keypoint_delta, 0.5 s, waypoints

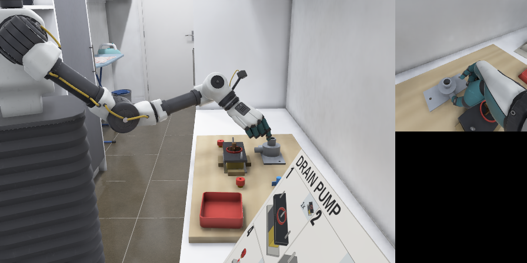R 197 399 1081, 40 87 29, 58 0 -81, 33, tips 15 13 125, 15 79 125, 6 44 74, -10 41 66, -22 39 59. Base. Camera 1390, -1 33 94, 100 3 0

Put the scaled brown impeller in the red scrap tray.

R424492462487506491480506517t500509500i500493500m500500500r500500499l501500500 B500500500
